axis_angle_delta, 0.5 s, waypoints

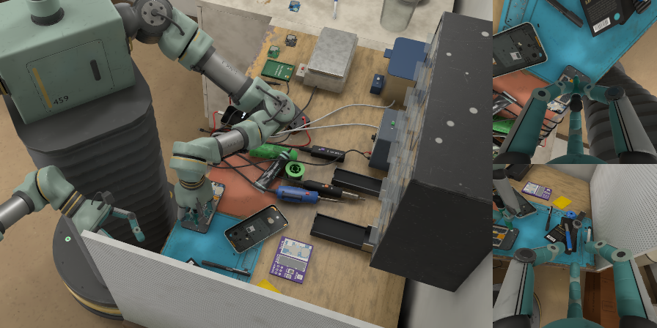R 411 -30 141, 71 50 -50, 49 -86 -15, 36, tips 0 -26 146, 23 13 147, -22 12 146. L 376 150 94, 0 0 -100, 31 -95 0, 6, tips 0 14 146, 10 -4 147, -8 -3 146. Base. Camera 1015 -79 1259, -50 29 -82, 48 87 1

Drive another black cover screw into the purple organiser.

right position: 0.0 0.0 0.0; gripper: 3.6; thumb: 0.0 0.1 0.0; index: -0.1 0.0 -0.1; middle: 0.0 0.0 0.0
left position: -0.5 -0.2 -0.3; rotation: 0.00 0.00 1.00 73.3; gripper: 3.4; thumb: 0.0 -3.3 -2.4; index: -3.1 2.3 -3.0; middle: 2.9 2.2 -2.8
base: 0.0 0.0 0.0
